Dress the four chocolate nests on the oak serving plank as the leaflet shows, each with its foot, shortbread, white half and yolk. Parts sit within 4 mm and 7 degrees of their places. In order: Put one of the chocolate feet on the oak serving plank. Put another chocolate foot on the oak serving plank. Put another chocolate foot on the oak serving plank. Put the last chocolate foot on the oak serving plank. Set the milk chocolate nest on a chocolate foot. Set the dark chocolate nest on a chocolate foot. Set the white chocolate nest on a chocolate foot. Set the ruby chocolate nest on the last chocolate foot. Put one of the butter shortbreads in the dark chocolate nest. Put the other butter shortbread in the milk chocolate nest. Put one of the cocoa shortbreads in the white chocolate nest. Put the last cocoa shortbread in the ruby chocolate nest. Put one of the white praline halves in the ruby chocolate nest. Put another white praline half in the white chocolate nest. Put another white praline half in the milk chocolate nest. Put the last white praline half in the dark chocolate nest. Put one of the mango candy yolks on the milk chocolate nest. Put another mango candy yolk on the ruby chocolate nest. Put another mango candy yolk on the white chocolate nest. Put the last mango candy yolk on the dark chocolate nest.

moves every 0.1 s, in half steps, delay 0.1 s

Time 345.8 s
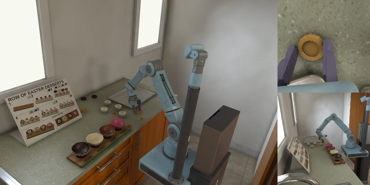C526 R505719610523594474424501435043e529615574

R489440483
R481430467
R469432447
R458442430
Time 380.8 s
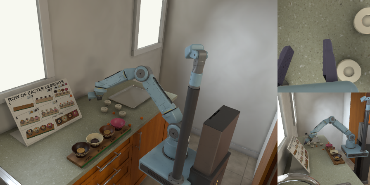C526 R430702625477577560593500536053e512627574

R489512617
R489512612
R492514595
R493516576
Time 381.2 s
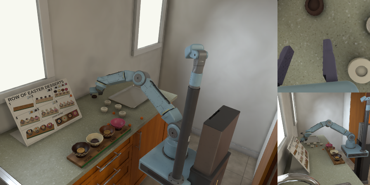C526 R427705653477577560593500536053e509645588

R494516549
R496516528
R499508511
hold
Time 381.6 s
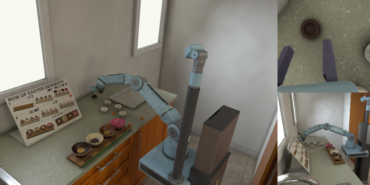C526 R427708662477577560593500536053e507652591

hold
R500502500
hold
hold
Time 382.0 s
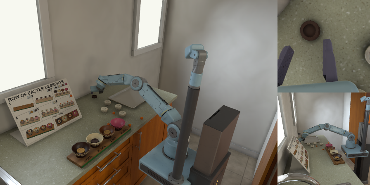C526 R427708663477577560593500536053e507652591

hold
R498502504
R491508516
R486518526502502501500
R480530532
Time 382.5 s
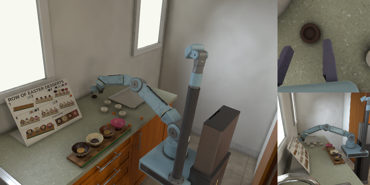C526 R426710665477577560594500535053e506655592

R478538532
R484538521
R491530509502500501500
R496518500
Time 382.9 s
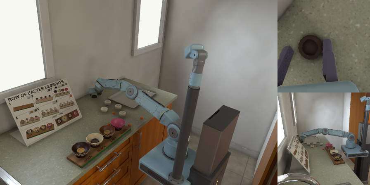C526 R422717670477576560594500535053e500670593

R496514498
R496508498
hold
hold
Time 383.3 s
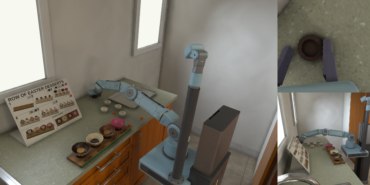C526 R421720670477576561594500535053e499672592

R500500500500500500488
hold
hold
hold
hold
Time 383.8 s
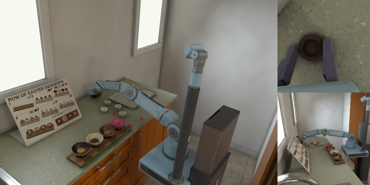C526 R421720670477576561594500535043e499672592

hold
R500494500
R500488500
R502476492
R505466482
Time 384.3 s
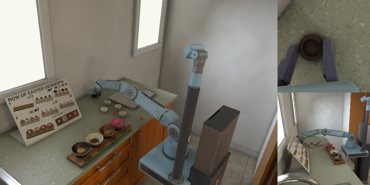C526 R421718670477576561594500535043e499671592

R511462463500504500500e525430495
R519468444500506500500
R524472426500512500500
R532474415498524499500
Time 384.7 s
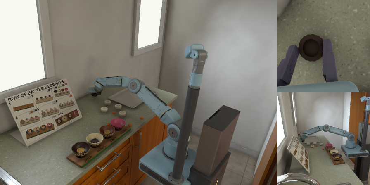C526 R424711660479576562595500532043e504657591

R534478407497534501500
R534482407499536502500
R534484407500538500500
R533486409498538499500
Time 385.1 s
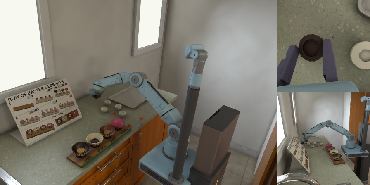C526 R431706641493576565600502509043e505639580

R533488406498538499500
R534488407500538500500
R533488404500538500500e496472452
R533490404498538499500e496476457
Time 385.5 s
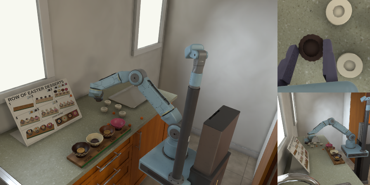C526 R439703621511576564598502481043e504630568

R533490404498538499500e494478456
R533490404500538500500
R536490404500536500500
R537488406498536499500
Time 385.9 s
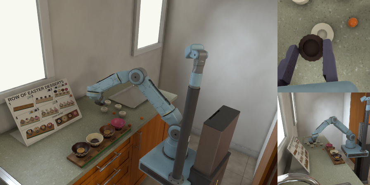C526 R447701601527576559589503455043e503625558

R540488406498538499500
R540490406498538499500
R542490405498538499500
R545488408500538500500
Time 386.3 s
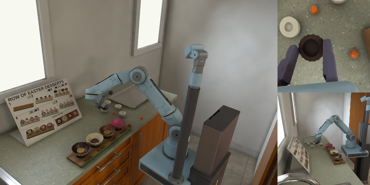C526 R455699581542576549574502433043e504620549

R549488409500538500500
R555490411498538499500e521478482
R559494416498536499500e525478488
R561500421500534500500
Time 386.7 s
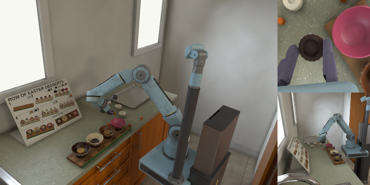C526 R467696562554576536553503415043e508615544

R553512431500526500500
R540526447498516499500
R523532467
R509528484
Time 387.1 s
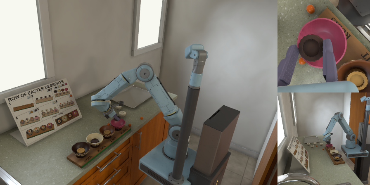C526 R477700549559576527538503408043e512611541

R503518495498502499500
hold
hold
hold
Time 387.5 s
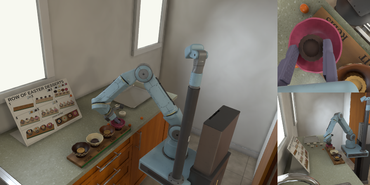C526 R478703548559576526538502407043e510612541

R501512498
R503522499502498501500
R502528501
R502528501
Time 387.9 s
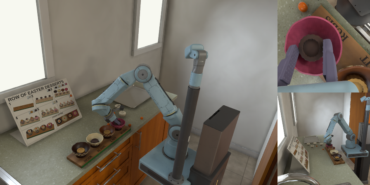C526 R478706548559576527538503408043e509613541

R500522500
R500514500
R500508500
R500504500
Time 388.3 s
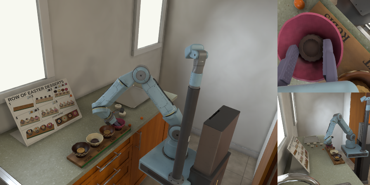C526 R479710548559576527538503408043e507615542

hold
hold
R500500500500500500504
hold
hold
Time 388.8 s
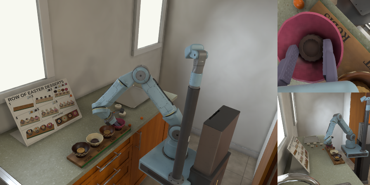C526 R479710548559576527538503408045e507615542

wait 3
R500498500
R501494498
R501484498
R501472503
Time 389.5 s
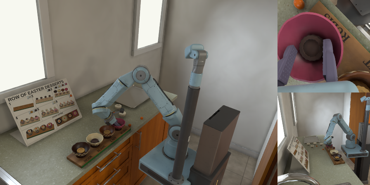C526 R479710548559576527538503408047e507615542

R498460517500504500500
R495452534499510502500
R493460551497518505500
R491476563498528508514
